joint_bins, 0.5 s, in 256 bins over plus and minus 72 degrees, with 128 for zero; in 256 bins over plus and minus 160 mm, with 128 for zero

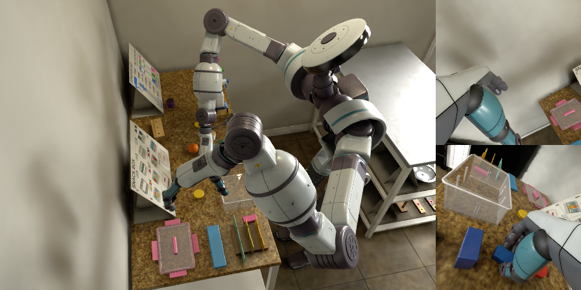R joints -45 138 22 119 18 -1 64, 541 -171 22, 0 0 -100, 35 94 0, 26, tips 22 33 153, 34 80 154, 9 79 154. L joints 108 58 -34 96 71 -112 24, 664 447 634, 0 0 -100, -100 0 0, 119, tips 21 14 152, 30 -130 154, 6 -130 154. Torso joints 495. Base. Camera 703 980 1398, -12 -67 -73, -98 21 -3

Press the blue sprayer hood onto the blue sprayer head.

149 136 113 131 125 149 126 17 130 147 120 126 119 125 127 119 124 128 128 128 128 128 128 128 255 128 128 128 128 128 128 128 128 128 128 128 128 128
